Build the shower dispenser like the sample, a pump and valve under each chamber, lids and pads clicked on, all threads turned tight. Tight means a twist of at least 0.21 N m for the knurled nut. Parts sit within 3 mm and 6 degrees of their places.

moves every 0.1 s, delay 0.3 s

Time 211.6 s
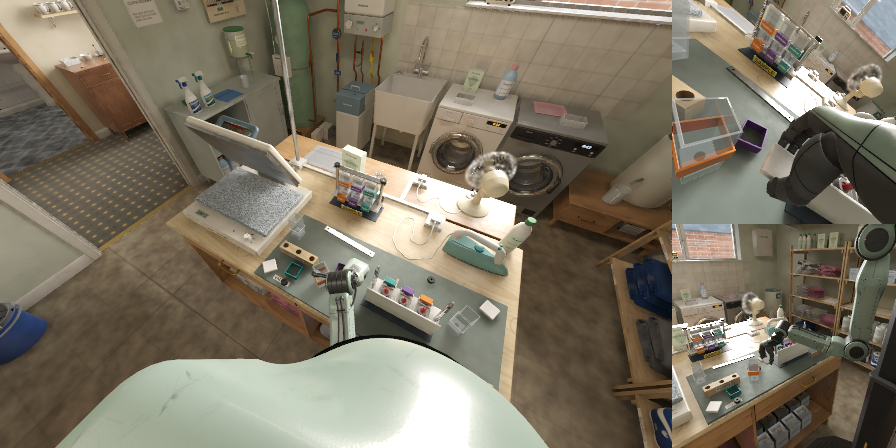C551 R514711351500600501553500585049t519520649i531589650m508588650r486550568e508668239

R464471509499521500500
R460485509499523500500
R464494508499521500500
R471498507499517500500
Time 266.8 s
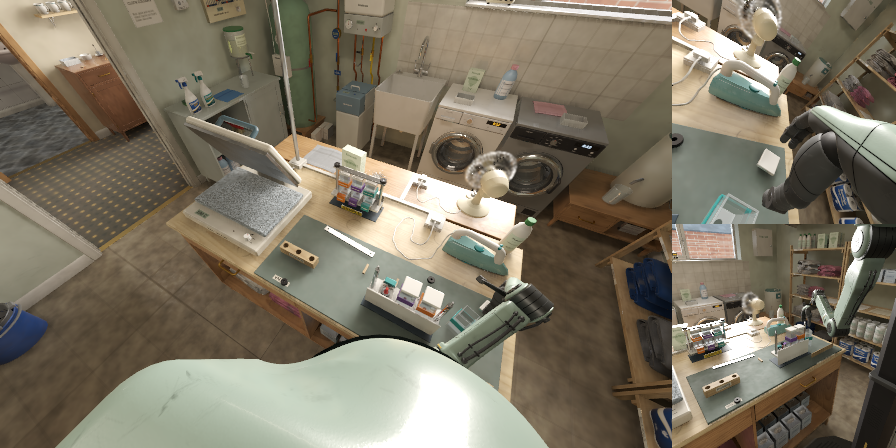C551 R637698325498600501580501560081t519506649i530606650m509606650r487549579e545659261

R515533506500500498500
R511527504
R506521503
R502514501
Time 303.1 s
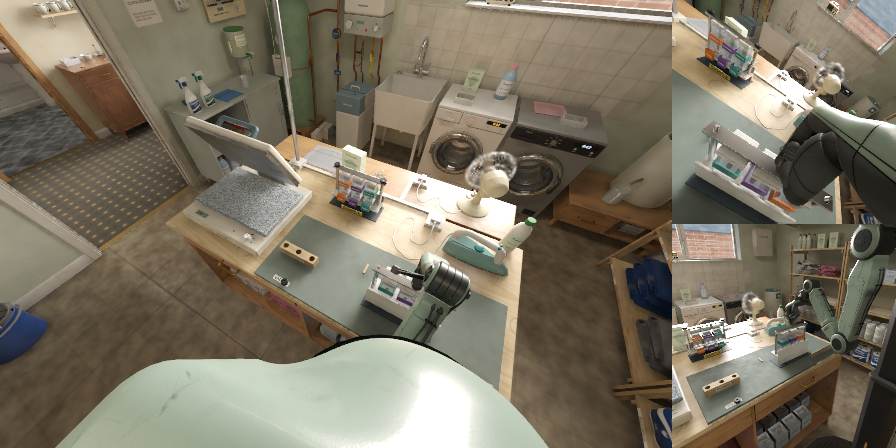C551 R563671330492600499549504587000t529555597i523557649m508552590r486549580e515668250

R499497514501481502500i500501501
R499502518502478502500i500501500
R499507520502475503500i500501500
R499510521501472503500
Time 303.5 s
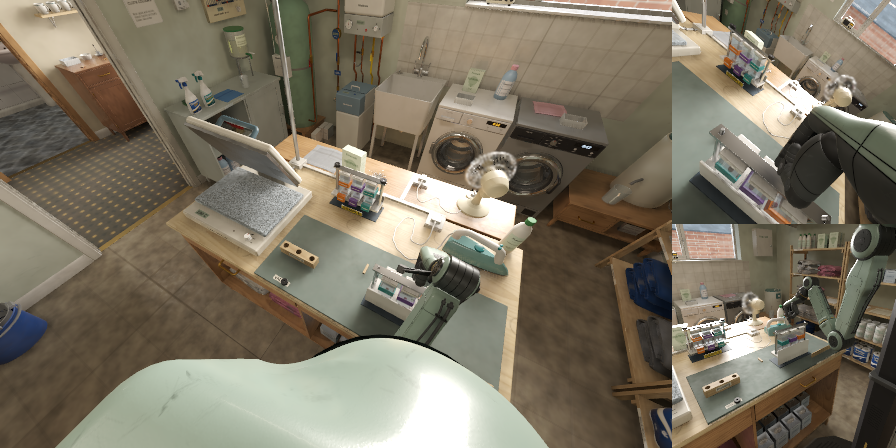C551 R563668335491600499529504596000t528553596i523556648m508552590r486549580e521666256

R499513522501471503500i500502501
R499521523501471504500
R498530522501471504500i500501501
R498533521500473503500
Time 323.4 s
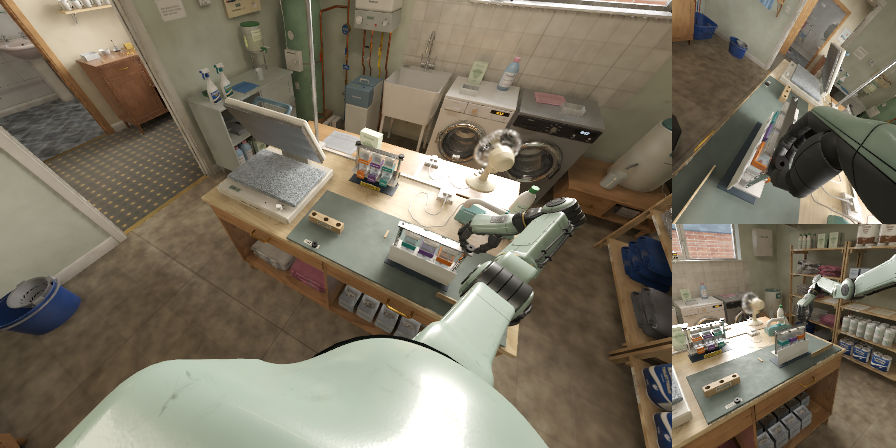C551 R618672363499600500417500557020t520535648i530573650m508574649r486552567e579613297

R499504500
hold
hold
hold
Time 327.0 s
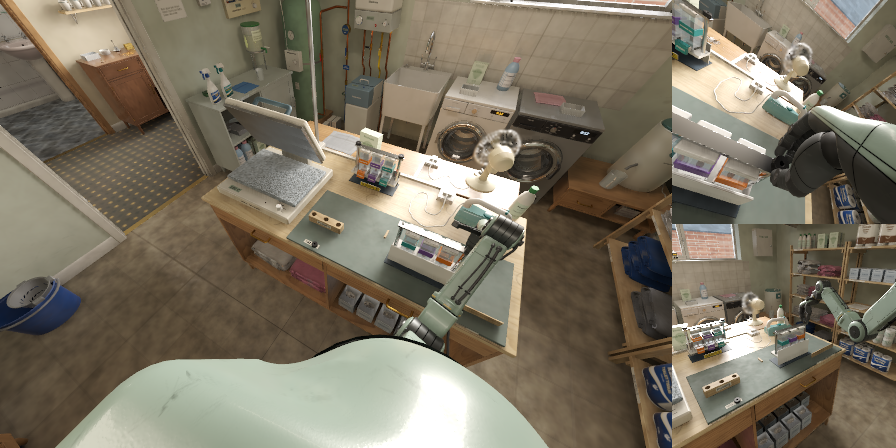C551 R618674364500600501568500573020t520535649i530573650m508574649r486552567e547651281

R499501501500516500500
R500501501500516500500
R500502501499516500500
R500501501499516500500
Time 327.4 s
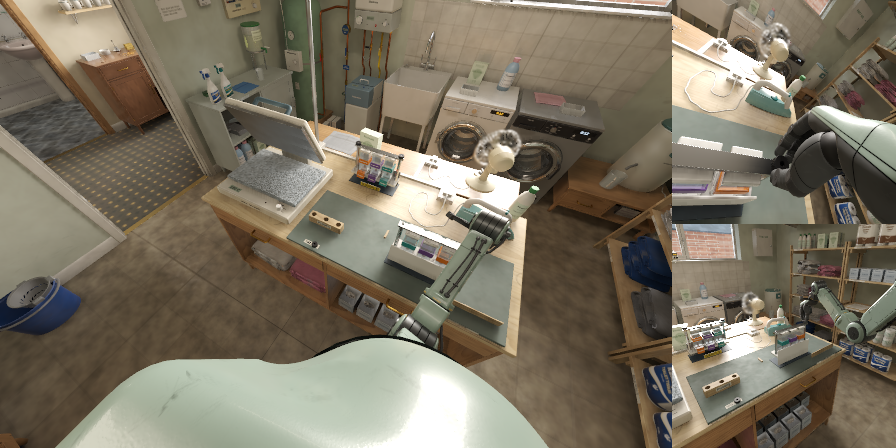C551 R618674364500600501584499554020t520535649i530573650m508574649r486552567e544652283

R500501501500516500500
R500502501500516500500
R500501501500516500500
R500501501499516500500
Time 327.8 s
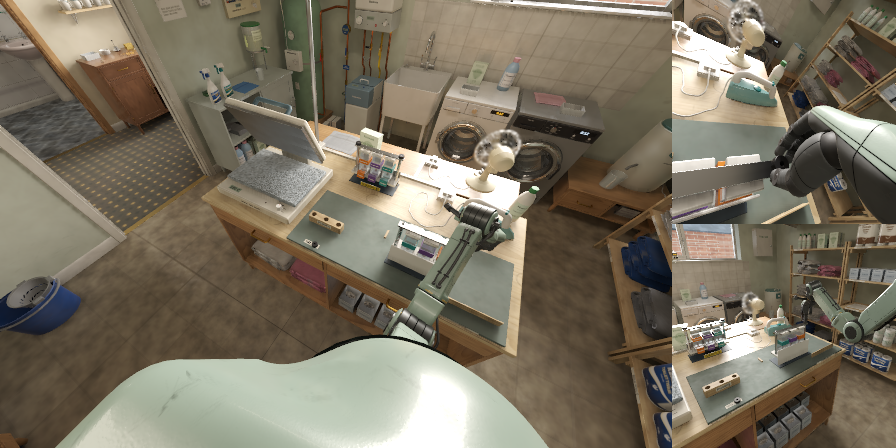C551 R618674364500600501595500533020t520535649i530573650m508574649r486552567e543651286

R500502501499517500500
R500501501500516500500t503525492
R500501501500516500500
R500501501499516500500
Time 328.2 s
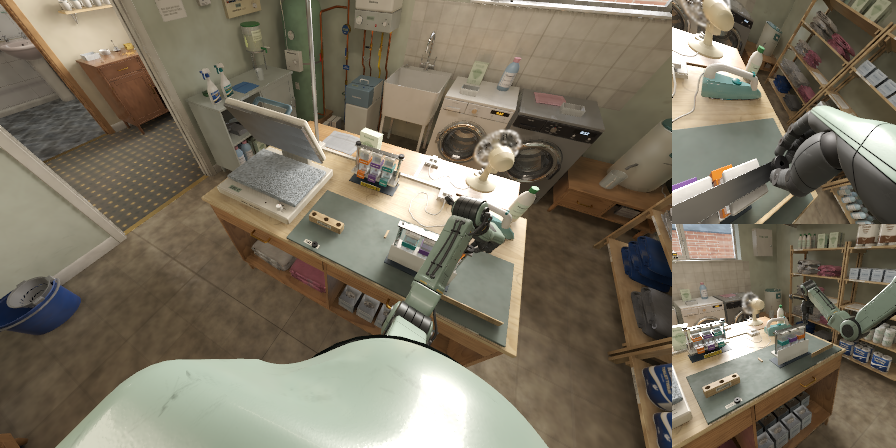C551 R618674364500600500600500508020t520535649i530573650m508574649r486552567e543648291

R500501501499516500500
R500501501500516500500
R500501501500516500500
R500501501500515500500
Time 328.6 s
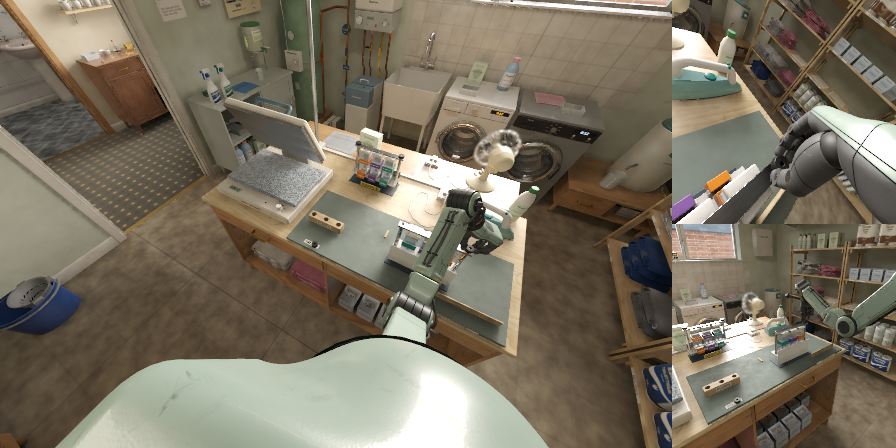C551 R618674364500600500599500484020t520535649i530573650m508574649r486552567e543645296

R500501501500509500500
hold
hold
R500501501499507500500
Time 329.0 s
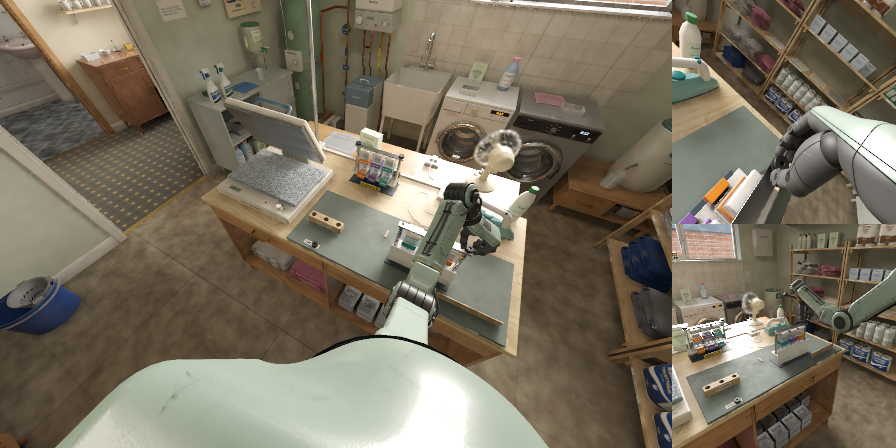C551 R618674364500600501594500465020t519535649i530573650m508574649r486552567e545641300

R500501501500514500500
R500501501500516500500
R500501500500516500500
R500501500500516500500
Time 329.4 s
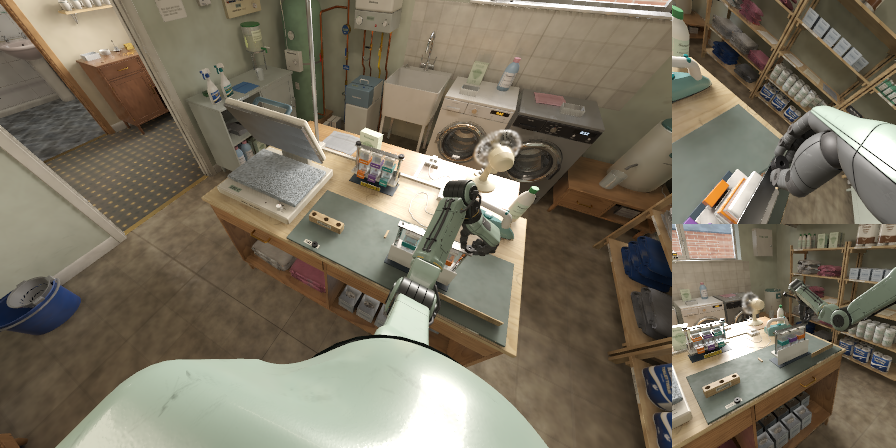C551 R618674364501600500589500455020t519535649i530573650m508574649r486552567e545638303

R500501501500516500500
R500501501499516500500
R500501500500514500500
R500501500500509500500
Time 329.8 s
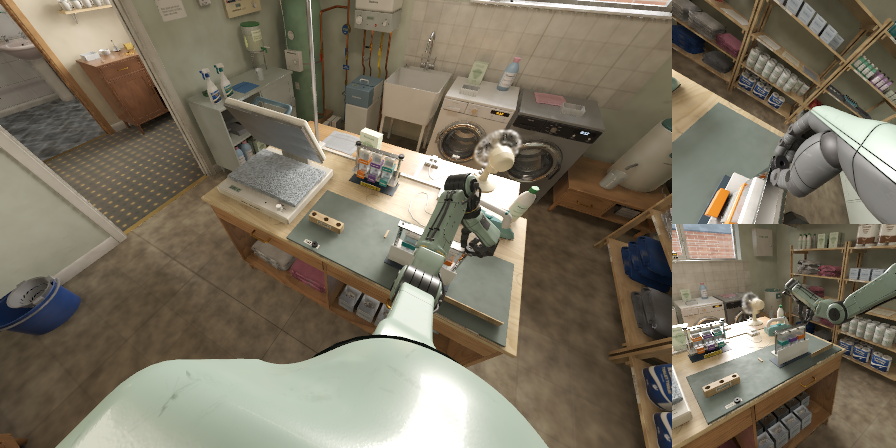C551 R618674364501600500576500435020t519535649i530573650m508574649r486552567e548632308

hold
hold
R500500500500498501500t502519494i499491497m500492497
R499499500500497501500t501507498i500497499m500497499
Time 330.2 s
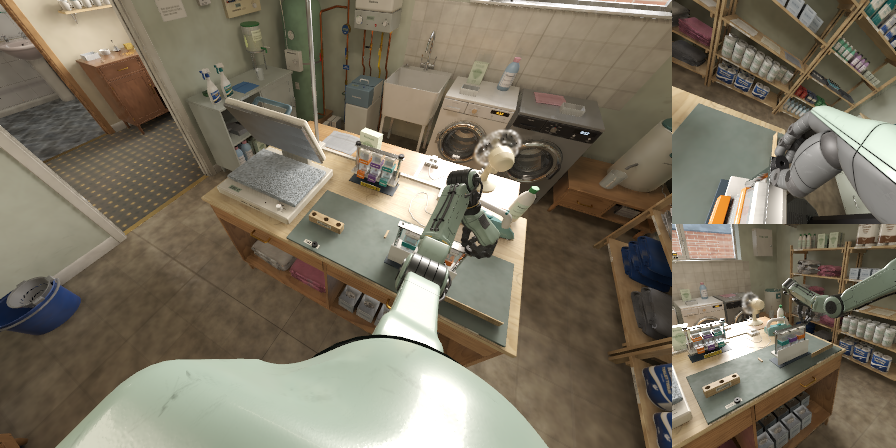C551 R618674363501600500566499425020t520535649i530574650m508574650r486552567e550627311

R499499500500497500500t500499500i499500500m500501500
R499500500500495500500i499500500
R499500500500485500500t499499500i499500500m500501500
R500500500500473500500t499499500i500500499
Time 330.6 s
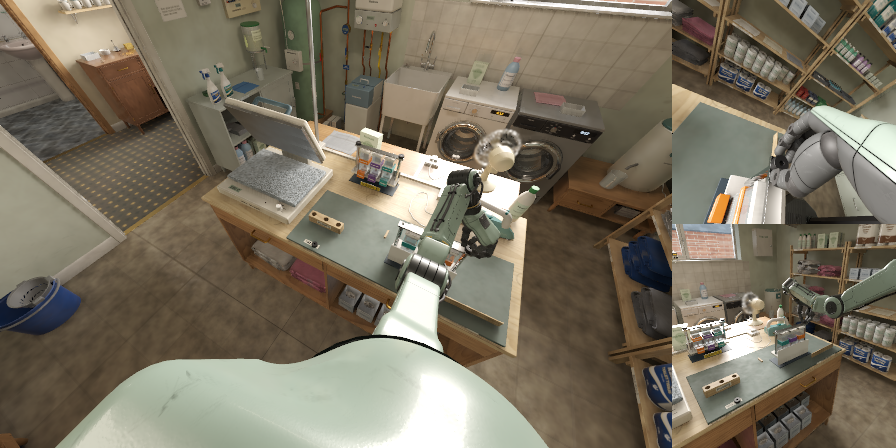C551 R618674363500600500568500426022t520534649i531575650m508575650r486552567e550628310

R500500500500467500500t499497500i500502500m500503500
R500500500500465500500t499495500i500505500m500506500r500498504
R500500500501462499500t500496500i501506500m500507500r500498506
R500500500501460500500t500499500i501504500m500503500r500499506
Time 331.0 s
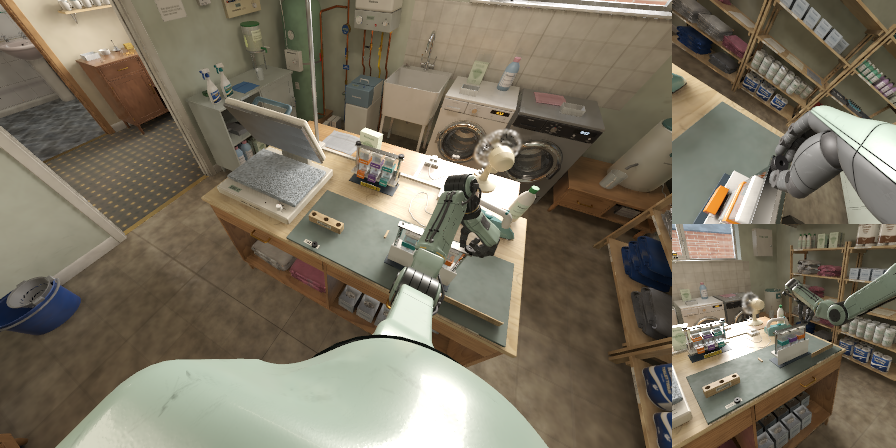C551 R618674363500600500589500455027t520532649i530577650m508577650r486552567e546638303

R500500499500460500500t500501500i501501500r500499507
R500500500501461500500r500499506
R500501500501462500500t500501500r500498505
R501501500501463500500
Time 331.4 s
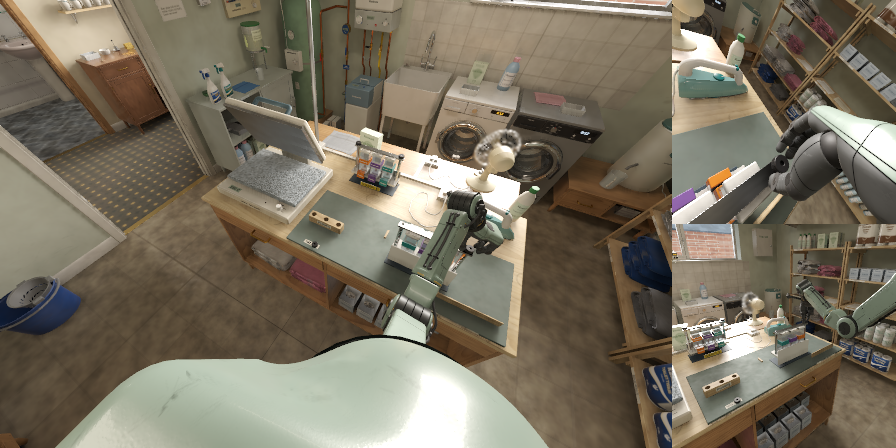C551 R618673363500600499599500512035t519529649i531583650m508583650r486550574e543648290

R501501500501463500500
R500500500500463501500
R500500500500463501500
R501500500501462501500
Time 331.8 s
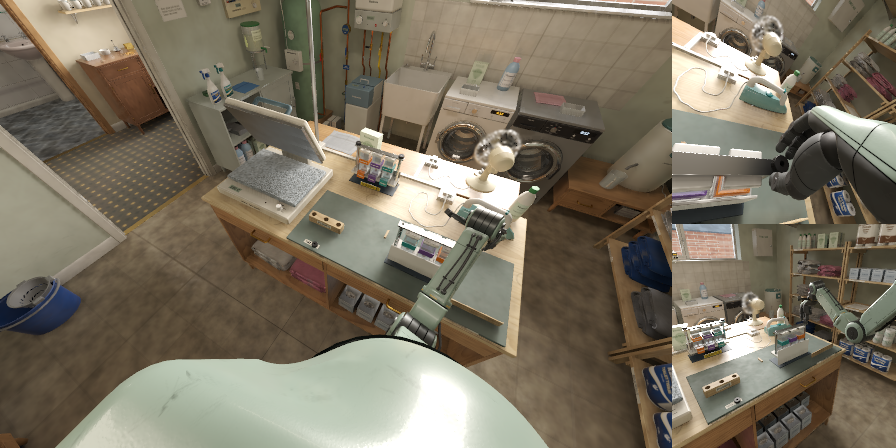C551 R618674363501600500576499565034t519530649i531582650m508582650r486548579e545652282

R501500500501462501500
R500500500500462501500
R500500500500461501500
R500500500500461502500
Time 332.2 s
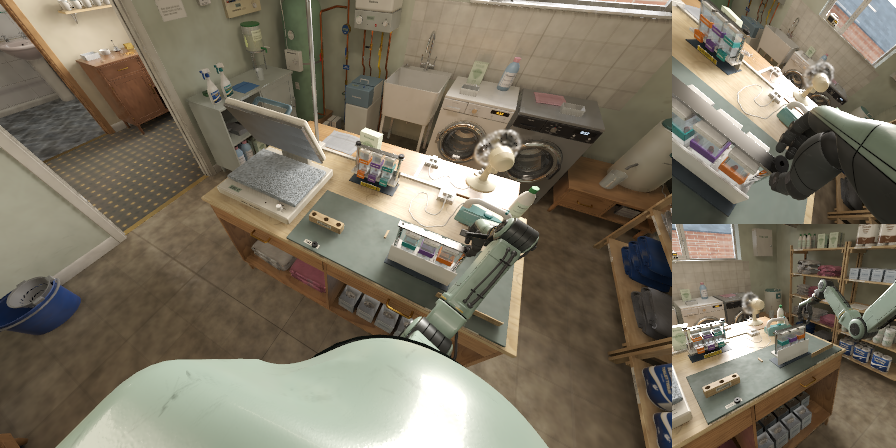C551 R618673364501600500529499596034t519530649i531582650m508582650r486548579e553648280

R500500499500461502500
R500499500500464501500
R500499500500469501500
R500499499499473501500
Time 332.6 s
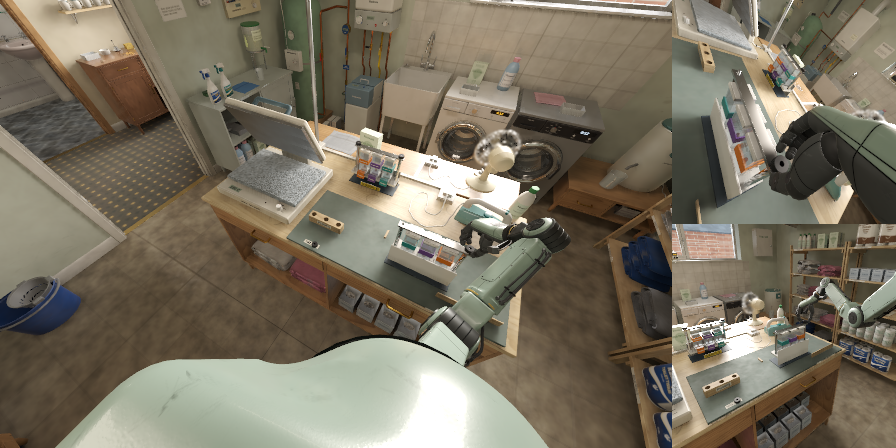C551 R618674364500600500477500597034t519530649i531582650m508582650r486548579e563641283

R500499499499474500500
R500499500500476500500
R500499500500479500500
R500499500500486500500
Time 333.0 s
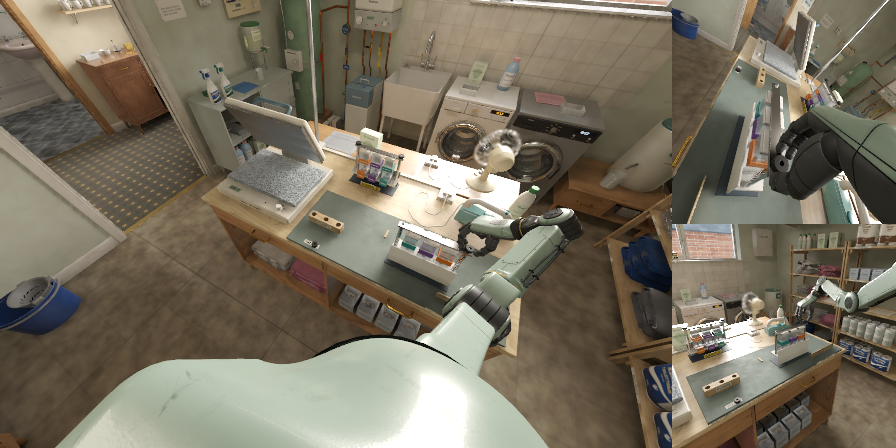C551 R618674363500600500436500577034t519530649i531582650m508582650r486548579e573627290

R499499500500494500500
R499500500
hold
hold
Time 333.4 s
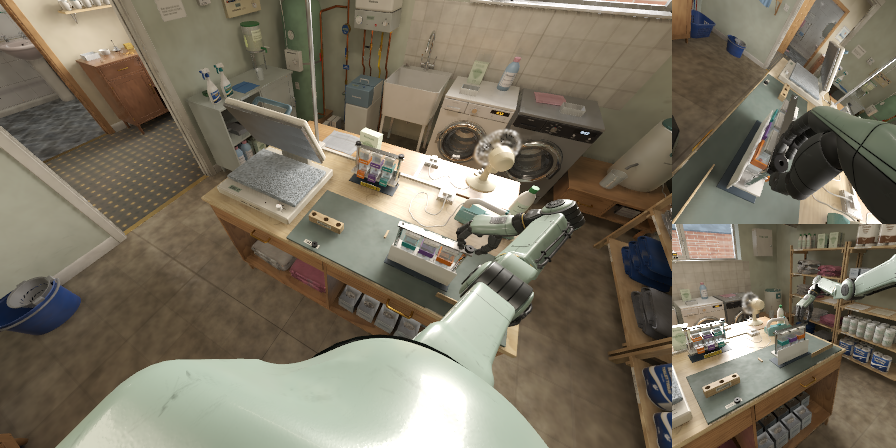C551 R618673363500600500418499557034t519530649i531582650m508582650r486548579e579613297

R500500500500501500500t500504500i500496500m500496500
R500500500500502500500t500506500i500495500m500495500
R500500500500503500500i500495500m500495500
R500500500500504500500t500500499i500494500m500495500
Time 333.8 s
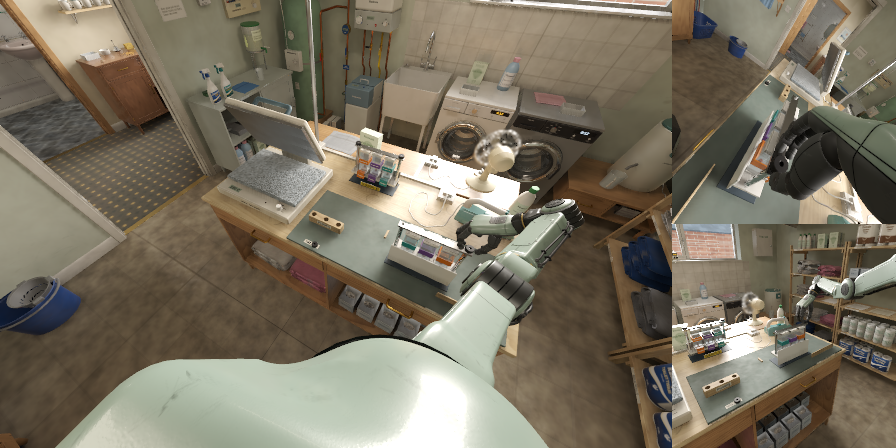C551 R618673363500600500418499557033t520530649i531582650m508582650r486548579e579613297

R500500500500512500500i500495500m500495500
R499500500500519500500t500499500i500499500m500495500
R499500500500522500500t500501500i499498499m500499499
R501500500500524500500t501509498i499496498m500497498r500500499
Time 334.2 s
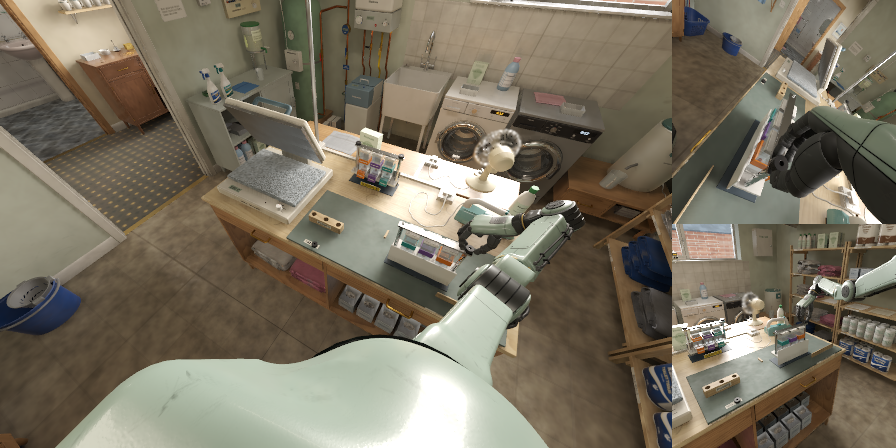C551 R618673363500600500424500565024t519532648i531575650m508575650r486548579e577618294

R501501499500528500500t502516496i499493498m500495497r500500496
R500500499500532500500t502519495i499491498m500492497
R500500500500534500500r500500496
R500500500500536500500r500500497
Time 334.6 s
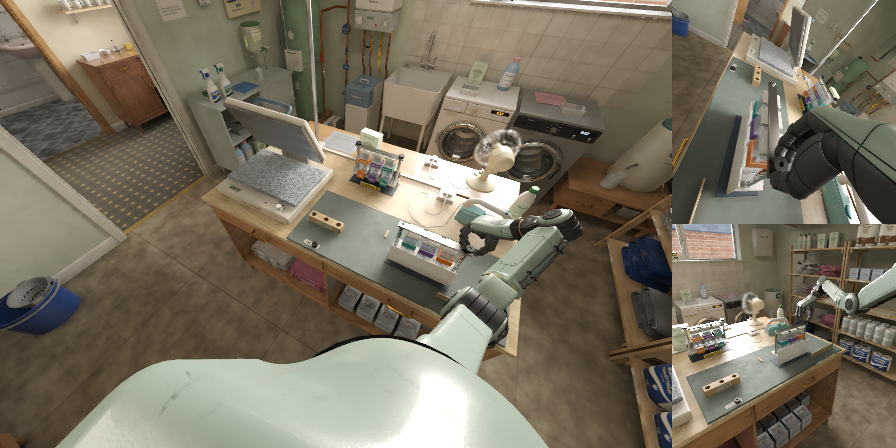C551 R618674363499600500453500588022t519533648i531574650m508574650r486548578e570632288

R499500500500538499500t503517496i498491497r500500497
R499500500500538499500r500501497
R499500500500537500500
R499500500500537500500r500501497
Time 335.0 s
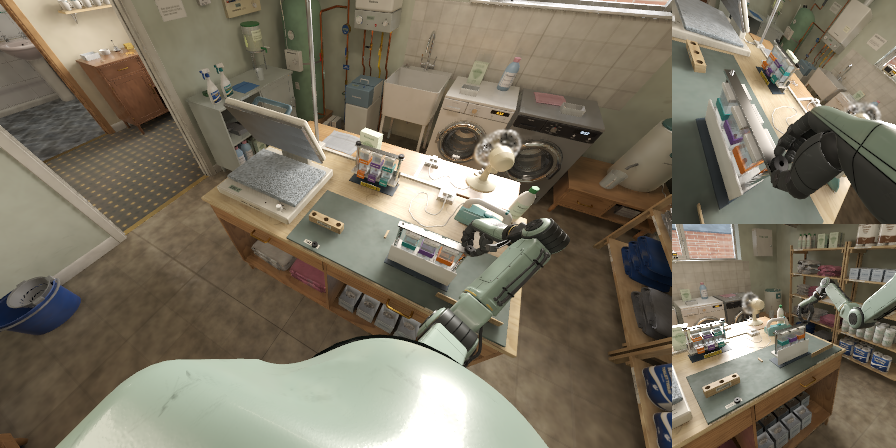C551 R618673363499600500499500600021t519534648i531573650m508574650r486548574e562642283

R499500500500537499500
R499500500499538499500r500501497
R499500500499538500500
R499501501499537500500
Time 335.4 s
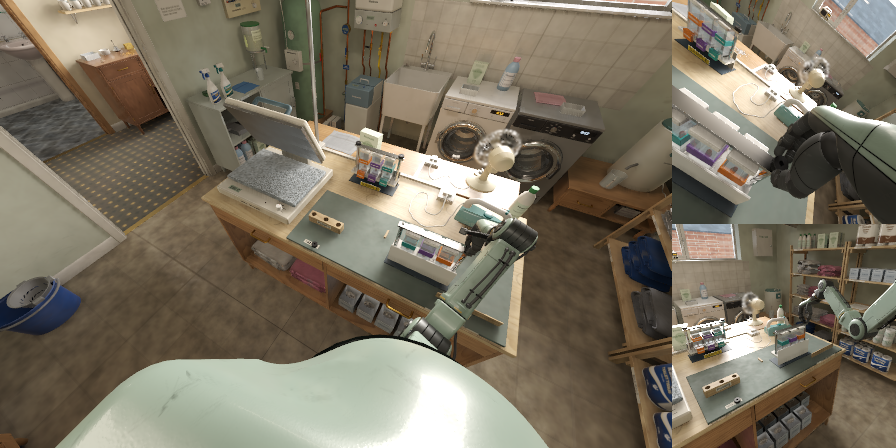C551 R618673363500600501560499580021t519534648i531574650m508574650r486549570e548651280

R499500501499537500500r500502499
R499500501499538500500
R499500501499538500500
R499500501499539500500
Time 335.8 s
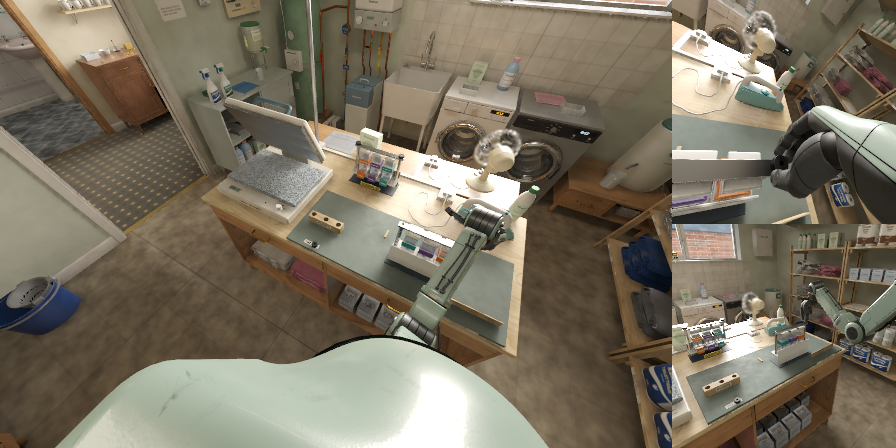C551 R618674363500600501594500535021t519534648i531574650m508574650r486551568e543651286

R499500501499540500500
R499500501498540500500
R499500501498538501500
R499500501499535501500
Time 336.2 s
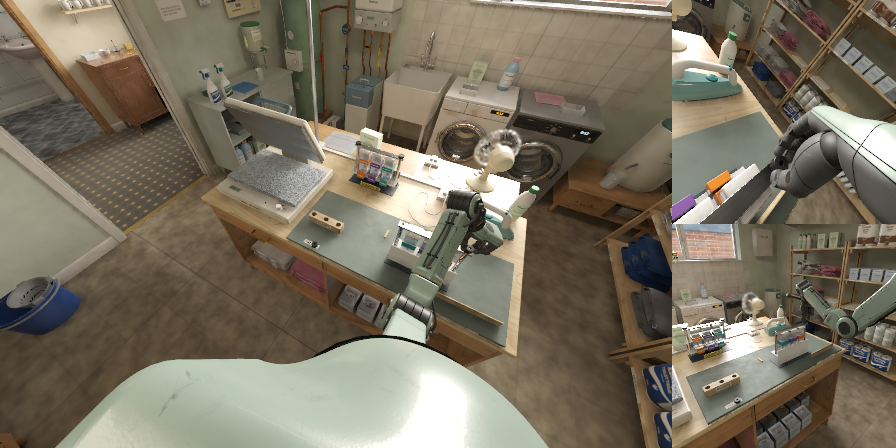C551 R618674363501600502597500476021t519534648i531574650m508574650r486552567e543644297

R499500501499532501500
R499500501499521501500
hold
hold
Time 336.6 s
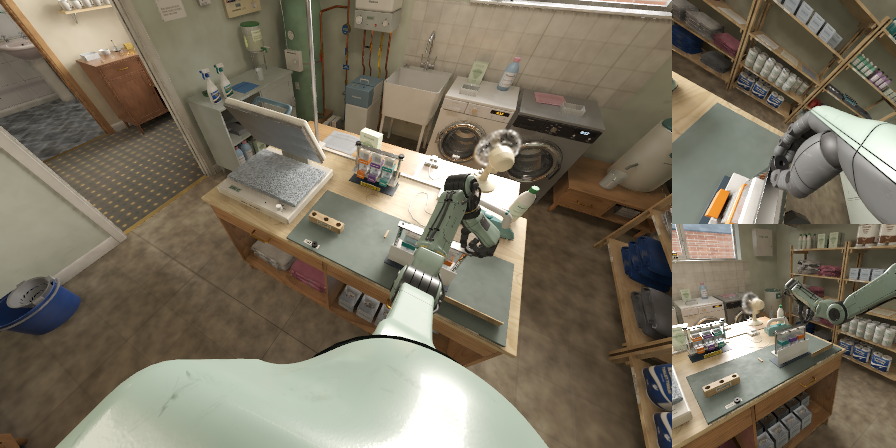C551 R618674363501600501571500429021t519534648i531574650m508574650r486552567e549630309

Rt503514496i498492497m500493497
R500500501500498501500t501506499i499497499m500497499
R500500501500497500500t499500500i501500500m500501500
R499500500500495500500t500499500i501500500
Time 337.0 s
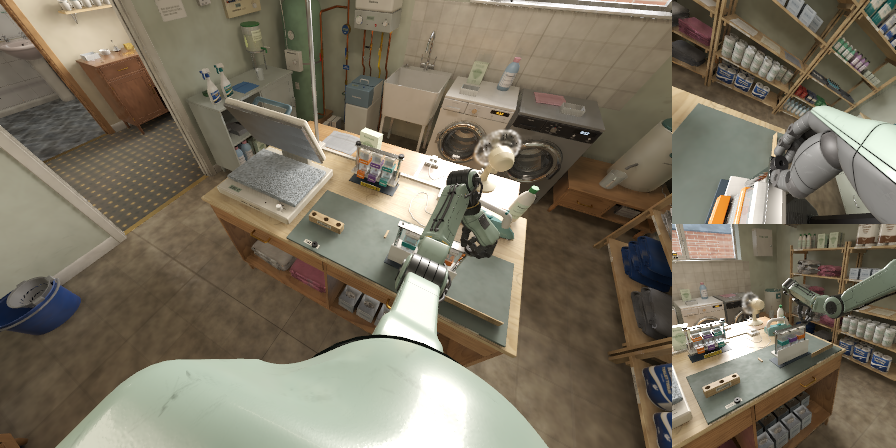C551 R618674363501600500566499425021t519534648i531574650m508574650r486552567e550628311

R499500501499484501500i500501500m500501500
R500500501499473500500t500499500
R500500500500468500500t500498500i499502500m500502500
R499500499500464500500t500495500i499506500m500506500r500499502
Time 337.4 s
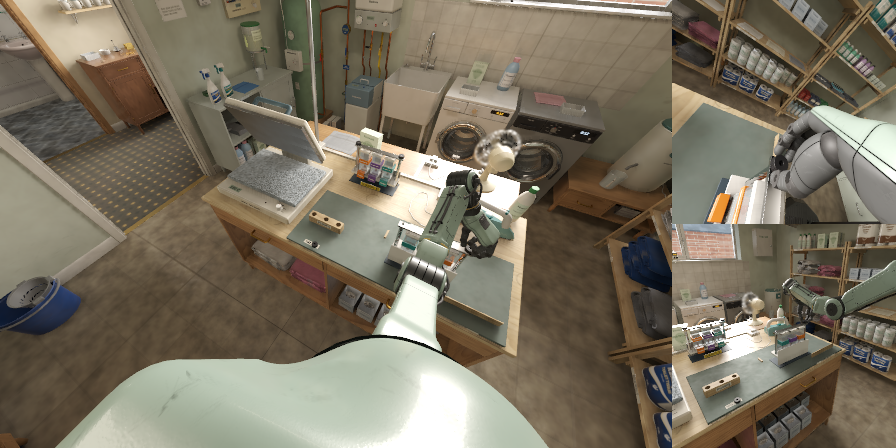C551 R618674363501600500572500430024t519533649i532576650m508576650r486552567e549629309

R500501500500461500500i499507499m500507499r500497507
R500501500501460500500t500498500i500504499m500504499r500497508
R500501500501461500500t500501500i500501500r500498508
R500501499500462500500m500499500r500499506
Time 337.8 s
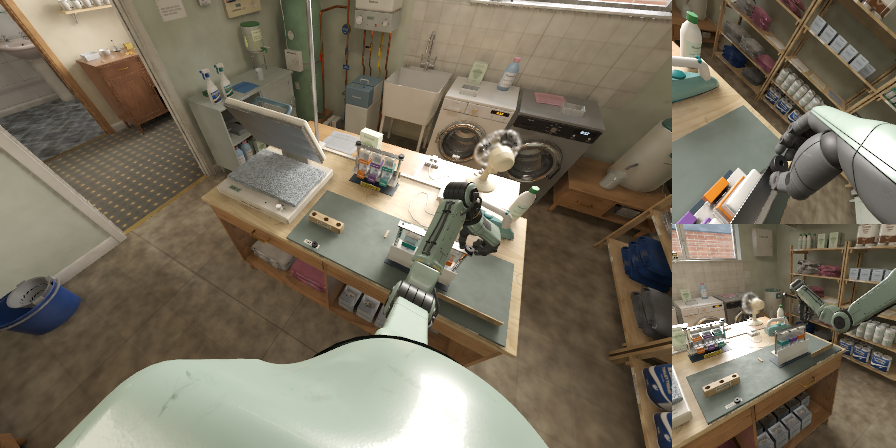C551 R618674363500600499598499482034t519529649i530581650m508582650r486550570e543644296

R500500499500462500500
R500500500501462501500r500500502
R500501500501462501500
R501501500500463501500
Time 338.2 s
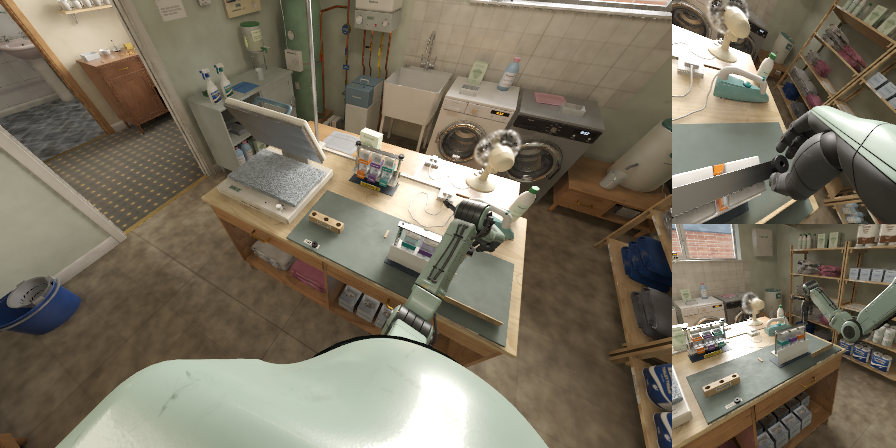C551 R618673363501600500592499540034t519530649i530582650m508583649r486548579e543651285

R501501500500463501500
R500500500501463501500
R500500500501463501500
R500500500500462501500
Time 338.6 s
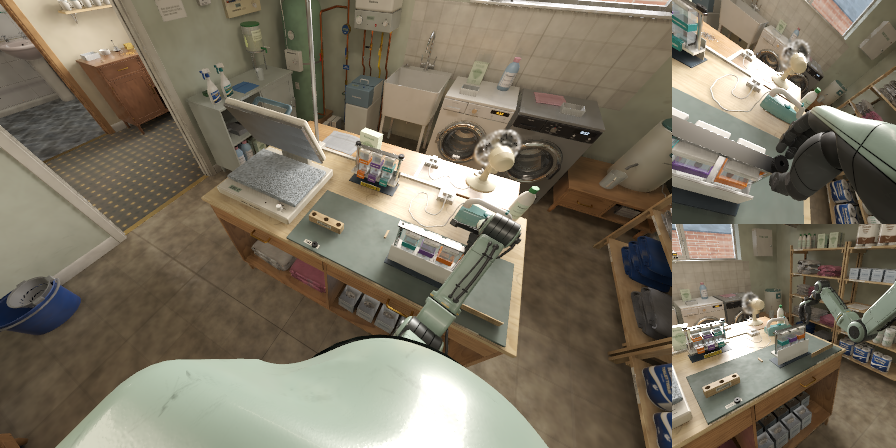C551 R618674364501600500555500584034t519530649i530582650m508582649r486548579e549651281

R500500500500462501500
R500501500500462502500
R500501500499461502500
R500499500499464501500
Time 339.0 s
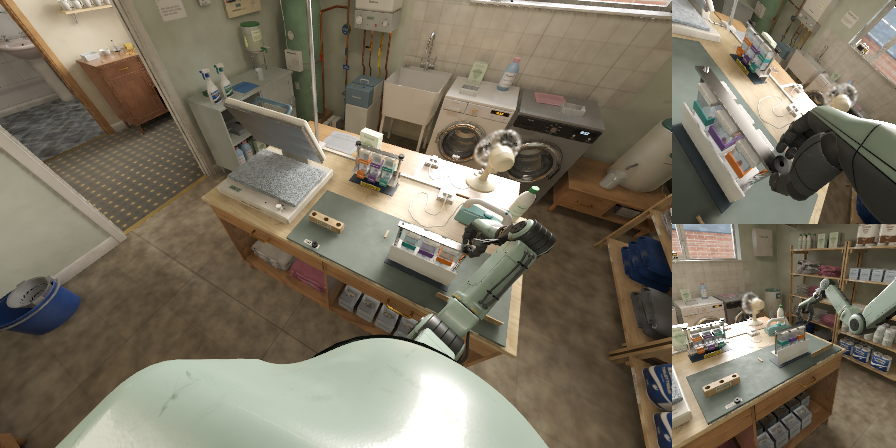C551 R618674364501600500508499600034t519530649i530582650m508582649r486548579e556647281

R500499499500470501500
R500499499500473501500
R500499500500474501500
R500499500500476500500
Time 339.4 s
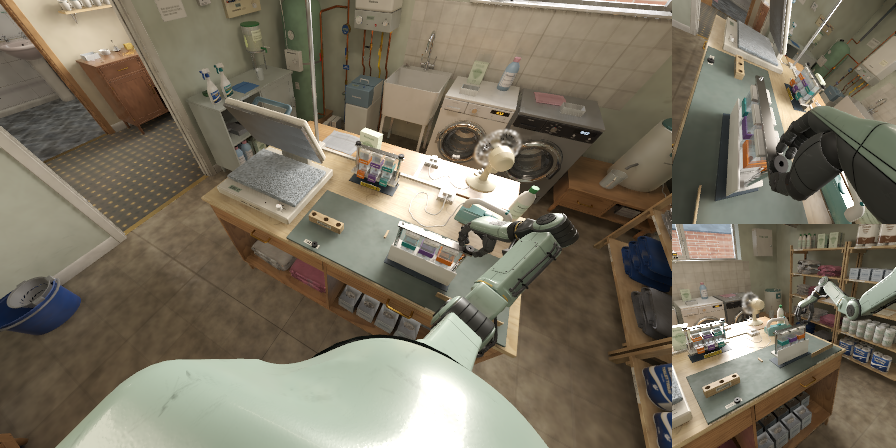C551 R618674363500600500450500586034t519530649i530582650m508582649r486548579e570631288

R500500500500479500500
R499500500499484500500
R499499500499492500500
hold
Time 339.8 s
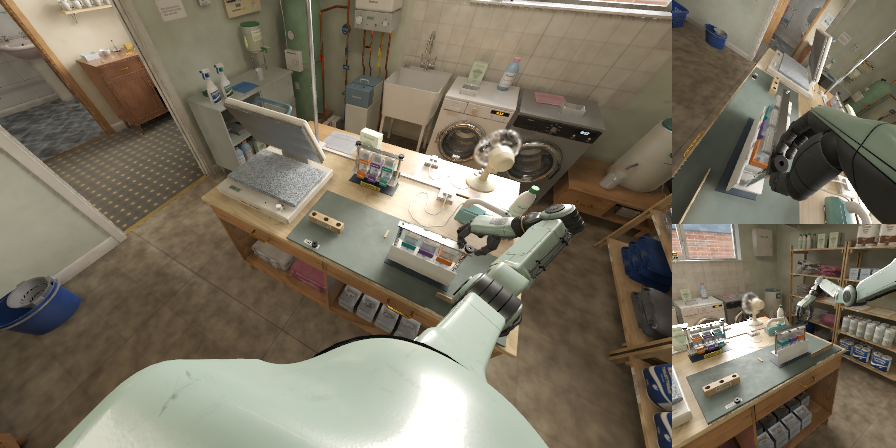C551 R618674363499600501422499562034t519530649i530582650m508582649r486548579e578617295

hold
hold
R500500500500501500500t500503500i500497500m500498500
R500500500500502500500t500505500i500495500m500496500
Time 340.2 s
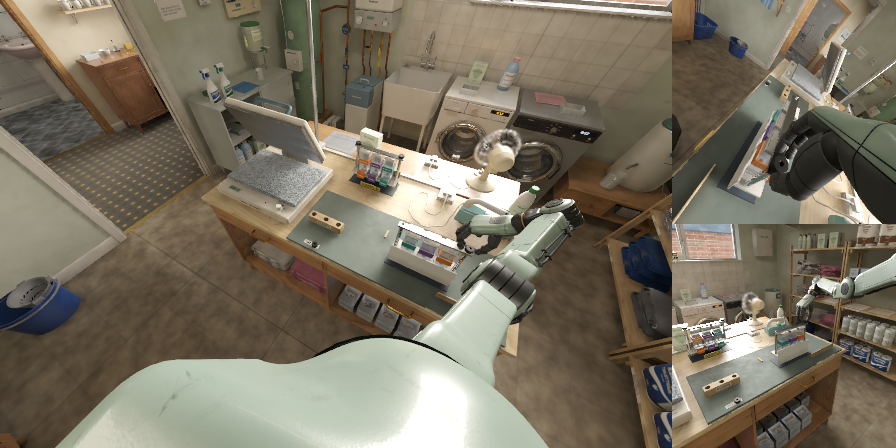C551 R618674363499600500418500557034t519530649i530582650m508582649r486548579e579612297

R500500500500503500500i500495500m500496500
R500500500500505500500t500499500i500495500m500496500
R500500500500512500500t500499500i500495500m500496500
R500500500500519500500i500495500m500496500
